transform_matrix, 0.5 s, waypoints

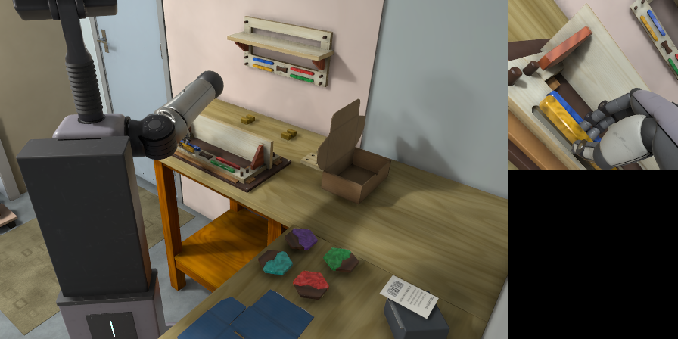R 519 -186 936, 19 -18 -97, 69 -68 26, 8, tips 13 28 104, 20 48 105, 5 48 105, -8 36 47. Base. Camera -969 -329 1728, 85 -8 -53, -9 -100 1
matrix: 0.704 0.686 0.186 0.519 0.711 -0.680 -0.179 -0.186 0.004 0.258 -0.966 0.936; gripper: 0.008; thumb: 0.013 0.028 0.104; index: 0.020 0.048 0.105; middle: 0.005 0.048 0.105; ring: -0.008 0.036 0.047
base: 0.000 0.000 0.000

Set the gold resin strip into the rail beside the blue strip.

matrix: 0.696 0.697 0.173 0.517 0.718 -0.673 -0.177 -0.184 -0.007 0.247 -0.969 0.924; gripper: 0.000; thumb: 0.014 0.042 0.099; index: 0.018 0.041 0.103; middle: 0.005 0.041 0.102; ring: -0.008 0.035 0.048
